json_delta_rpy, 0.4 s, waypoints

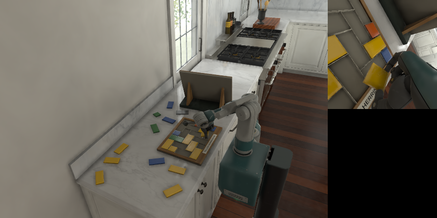R 348 -369 62, -26 -7 -96, 29 -96 -1, 25, tips 17 20 107, 16 75 107, 6 45 63, -10 43 56, -22 42 51. Base. Camera -98 814 1110, 45 -70 -55, -86 -51 -6

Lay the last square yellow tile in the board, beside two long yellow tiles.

{"arm": {"position": {"x": 1.1, "y": 57.7, "z": -0.5}, "rotation": {"roll": -1.2, "pitch": 3.5, "yaw": -11.9}, "grip": 0.11, "thumb": {"thumb_x": 0.4, "thumb_y": 13.7, "thumb_z": -4.3}, "index": {"index_x": 2.0, "index_y": -14.1, "index_z": -5.0}, "middle": {"middle_x": 0.0, "middle_y": 0.0, "middle_z": -0.1}, "ring": {"ring_x": -0.2, "ring_y": 0.4, "ring_z": -0.3}, "little": {"little_x": 0.5, "little_y": -0.1, "little_z": 0.0}}, "base": {"forward": -0.1, "left": -0.2, "turn_left": 0.0}}
